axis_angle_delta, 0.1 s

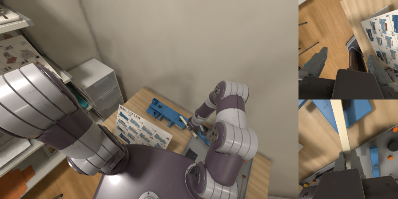R 395 -220 114, -1 -1 -100, 64 -77 0, 15. L 172 411 391, 0 1 -100, 48 -88 -1, 94. Base. Camera 14 17 905, 59 13 -80, 22 -97 0

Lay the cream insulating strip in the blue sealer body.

right position: 4.4 4.6 0.7; rotation: 0.06 -0.04 1.00 10.0; gripper: 0.0
left position: 0.0 0.1 0.0; rotation: -1.00 0.01 -0.01 0.1
base: 0.0 0.0 0.0
